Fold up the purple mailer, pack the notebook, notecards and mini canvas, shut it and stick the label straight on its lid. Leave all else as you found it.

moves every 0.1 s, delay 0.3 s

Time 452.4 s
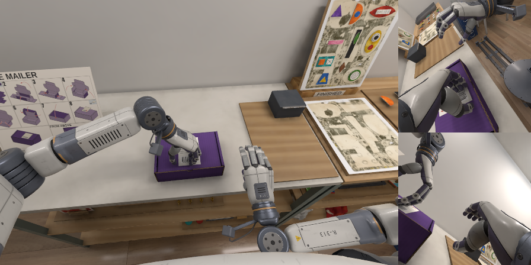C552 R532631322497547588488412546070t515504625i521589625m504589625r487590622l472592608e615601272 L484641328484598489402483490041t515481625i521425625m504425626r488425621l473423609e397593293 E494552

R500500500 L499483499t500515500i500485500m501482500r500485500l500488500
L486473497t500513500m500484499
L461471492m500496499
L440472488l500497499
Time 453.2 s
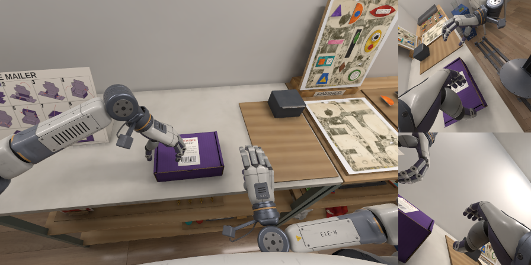C552 R533631322497547588488412546070t515504625i521589625m504589625r487590622l472592608e615600272 L466627325484598488402483490071t515496625i521411625m504409625r488410621l473410609e385586287 E494552

L473488494
hold
hold
hold
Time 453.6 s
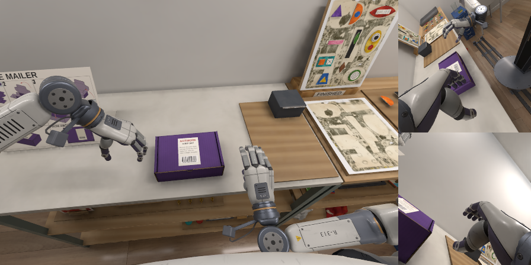C552 R533631322497547588488412546070t515504625i521589625m504589625r487590622l472592608e615600272 L443618320484598489402483489071t515496625i521411625m504410625r488410621l473408608e369577271 E494552

hold
hold
hold
hold
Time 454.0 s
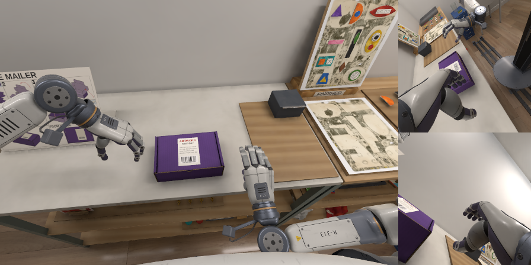C552 R533631322497547588488412546070t515504625i521589625m504589625r487590622l472592608e615600272 L441617320484598488402483490071t515496625i521411625m504410625r488410621l473408608e368576270 E494552

hold
hold
hold
hold
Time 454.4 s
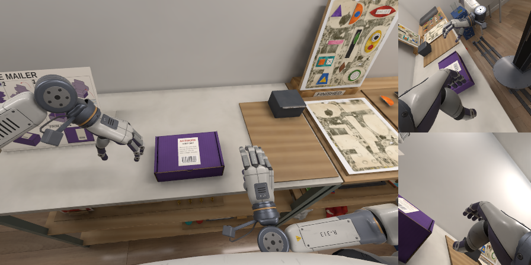C552 R533631322497547588488412546070t515504625i521589625m504589625r487590622l472592608e615600272 L441617320484598488402483490071t515496625i521411625m504410625r488410621l473408608e368576270 E494552

hold
hold
hold
hold
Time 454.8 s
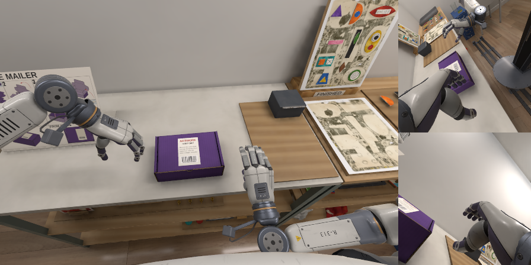C552 R533631322497547588488412546070t515504625i521589625m504589625r487590622l472592608e615600272 L441617320484598488402483490071t515496625i521411625m504410625r488410621l473408608e368576270 E494552

hold
hold
hold
hold
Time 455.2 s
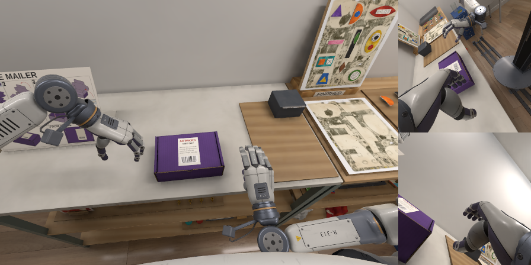C552 R533631322497547588488412546070t515504625i521589625m504589625r487590622l472592608e615600272 L441617320484598488402483490071t515496625i521411625m504410625r488410621l473408608e368576270 E494552

done
